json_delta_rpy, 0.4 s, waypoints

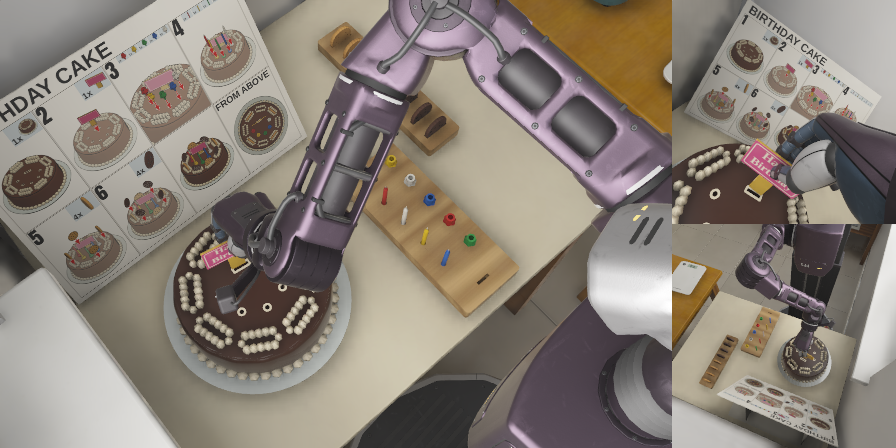R 462 72 175, 13 13 -98, 97 -23 10, 0, tips 13 36 103, 19 45 105, 5 44 105, -9 36 47, -19 35 42. Base. Camera 140 213 991, 28 -28 -92, -72 -70 -1

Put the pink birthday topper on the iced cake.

{"arm": {"position": {"x": -0.7, "y": -0.7, "z": -4.8}, "rotation": {"roll": -0.5, "pitch": -1.3, "yaw": 0.9}, "thumb": {"thumb_x": 4.0, "thumb_y": 35.0, "thumb_z": -23.0}, "index": {"index_x": -3.7, "index_y": -19.2, "index_z": -11.0}, "middle": {"middle_x": -1.9, "middle_y": -19.3, "middle_z": -12.7}, "ring": {"ring_x": -0.1, "ring_y": 0.2, "ring_z": -0.1}, "little": {"little_x": 0.4, "little_y": 0.0, "little_z": 0.4}}, "base": {"forward": -0.1, "left": 0.2, "turn_left": 0.0}}
